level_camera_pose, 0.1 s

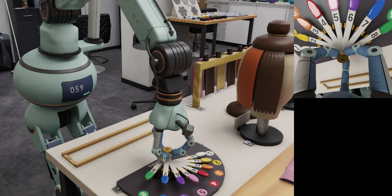R 54 411 649, 0 100 1, -100 0 10, 19, tips 0 -18 131, 16 1 130, -10 14 131. Base. Camera 448, 0 36 93, 100 -1 0
R513603412500600501400500510019t500500500i500500500m500500500 B500500500

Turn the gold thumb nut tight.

R513602412500600501410500543004t500507496i485505494m505483492
